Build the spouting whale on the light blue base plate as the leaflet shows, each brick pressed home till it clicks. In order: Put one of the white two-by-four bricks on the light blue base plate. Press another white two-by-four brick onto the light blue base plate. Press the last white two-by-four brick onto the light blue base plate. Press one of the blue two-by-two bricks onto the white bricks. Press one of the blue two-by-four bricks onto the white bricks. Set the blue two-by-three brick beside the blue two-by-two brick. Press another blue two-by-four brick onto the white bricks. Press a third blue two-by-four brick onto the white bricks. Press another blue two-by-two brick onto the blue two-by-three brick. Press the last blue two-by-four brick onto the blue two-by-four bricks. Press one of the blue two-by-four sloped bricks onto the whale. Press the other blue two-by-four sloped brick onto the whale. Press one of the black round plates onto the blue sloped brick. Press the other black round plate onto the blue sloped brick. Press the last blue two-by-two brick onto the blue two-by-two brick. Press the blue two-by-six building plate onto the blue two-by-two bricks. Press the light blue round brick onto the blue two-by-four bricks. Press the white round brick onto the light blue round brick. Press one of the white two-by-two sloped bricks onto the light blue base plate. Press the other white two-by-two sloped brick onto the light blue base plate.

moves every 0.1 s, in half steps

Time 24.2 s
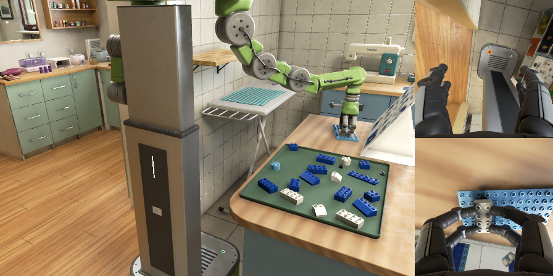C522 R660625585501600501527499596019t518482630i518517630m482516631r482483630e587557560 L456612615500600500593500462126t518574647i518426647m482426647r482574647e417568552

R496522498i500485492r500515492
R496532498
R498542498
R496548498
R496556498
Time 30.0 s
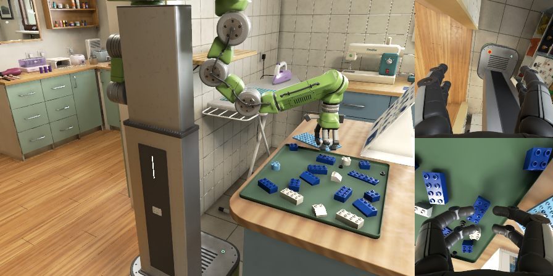C522 R612617520501600501510499599028t519478631i518522630m482522631r482478631e539574536 L456612615500600500593500462126t518574647i518426647m482426647r482574647e417568552

R460498405498536502500
R460500405498536500500
R460504405500538500500
R462506409500538502500
R466510417498536502500
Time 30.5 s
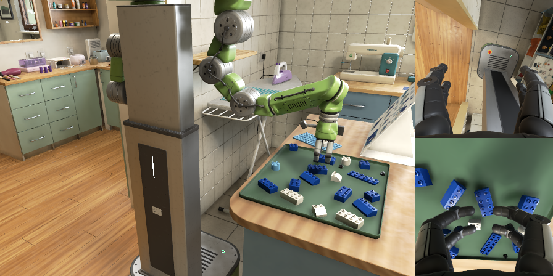C522 R601617494500600501544499590028t519478631i518522630m482522631r482478631e537574532 L456612615500600500593500462126t518574647i518426647m482426647r482574647e417567552

R474512437496532500500
R481512456498526500500
R489508478498514502500
R496502494
hold
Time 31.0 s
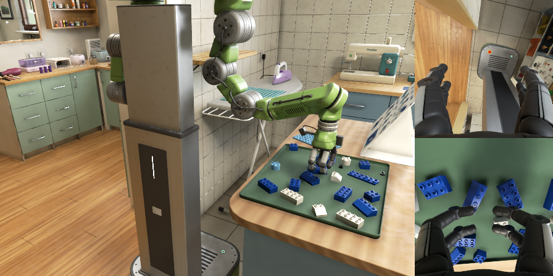C522 R597620483500600500560500580028t519478631i518522630m482522631r482478631e538575529 L456612615500600500593500462126t518574647i518426647m482426647r482574647e417567552

R500498502500500500500
hold
B500500499
B498503490
B495508473
